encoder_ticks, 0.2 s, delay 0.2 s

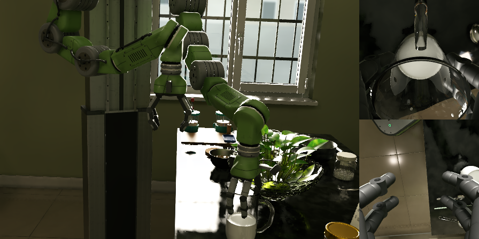R joints -32 -29 86 58 117 151 90, 398 2 1061, 0 0 -100, 50 87 0, 60, tips 18 -38 147, 18 38 147, -18 38 147, -18 -38 147. L joints -5 20 28 36 149 101 -82, 589 149 869, 0 0 -100, 56 -83 0, 66, tips 20 42 146, 18 -39 146, -18 -40 146, -18 43 146. Torso joints 844. Base. Camera 1396 -448 1354, -87 42 -24, 43 90 4
1681,1718,3022,2703,3384,3766,3067,60,18,-38,147,18,38,147,-18,38,147,-18,-38,147,1986,2279,2367,2457,3740,3201,1118,66,20,42,146,18,-39,146,-18,-40,146,-18,43,146,844,0,0,2048

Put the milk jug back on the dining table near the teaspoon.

1681,1719,3022,2703,3384,3766,3067,60,18,-38,147,18,38,147,-18,38,147,-18,-38,147,1987,2279,2368,2457,3740,3202,1118,71,20,45,147,18,-43,147,-18,-44,147,-18,46,147,844,0,0,2048
